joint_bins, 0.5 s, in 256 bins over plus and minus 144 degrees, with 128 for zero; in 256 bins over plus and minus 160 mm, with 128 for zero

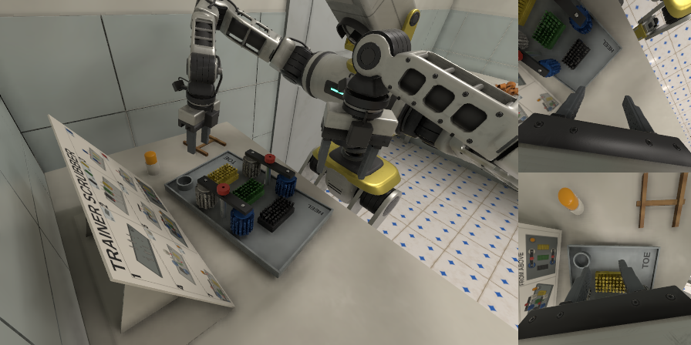R joints 126 43 -126 115 -77 77 125, 407 -211 126, 6 -13 -99, -89 -45 0, 50. L joints 106 47 -73 131 -63 103 -48, 280 150 222, 0 0 -100, -68 73 0, 68. Torso joints 357. Base. Camera 664 355 511, -51 -60 -61, -79 61 7

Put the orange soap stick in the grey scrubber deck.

120 130 130 111 120 129 112 116 128 128 128 128 128 128 128 158 127 128 128 128
